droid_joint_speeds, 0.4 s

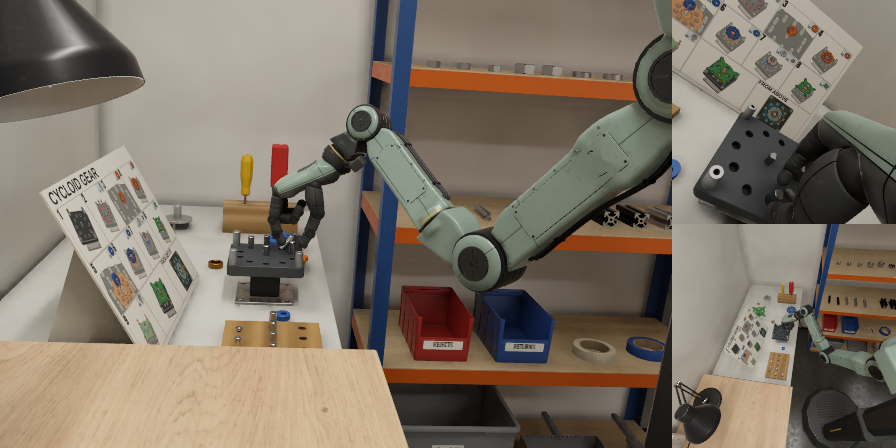R joints -27 34 95 25 -97 -31, 597 379 113, 1 3 -100, 37 93 3, 10, tips 19 36 148, 21 77 150, 8 52 86, -13 49 78. Torso joints 538. Base. Camera -629 715 487, 91 -31 -26, -31 -95 7

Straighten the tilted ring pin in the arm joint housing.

[0.09, 0.07, -0.06, 0.14, -0.05, 0.52, 0.91, 0.000, -0.002, 0.002, 0.000, 0.000, 0.000, 0.000, 0.001, 0.004, 0.000, 0.000, 0.000, 0.000, 0.000, 0.000, 0.000]
